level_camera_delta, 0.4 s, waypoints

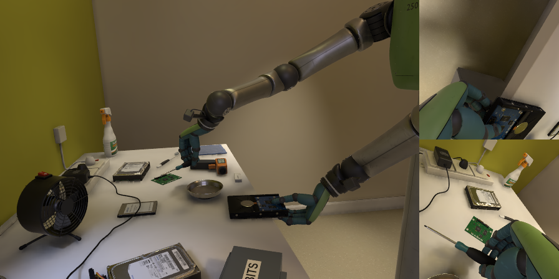R -75 285 887, -6 100 1, -72 -5 69, 13, tips 13 31 126, 21 58 124, 4 59 124, -12 66 122, -27 70 109. L 166 369 704, -96 6 29, 0 -98 18, 11, tips 17 -30 126, 22 -57 124, 5 -54 121, -12 -53 120, -28 -62 109. Camera 373, -1 24 97, 100 4 0

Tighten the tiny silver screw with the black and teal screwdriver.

R527479463524453497487t503528490i499488495m501488494r500500501l500500500 L500502499500500500489t502476493i499508497m500507497r500500500l500500500
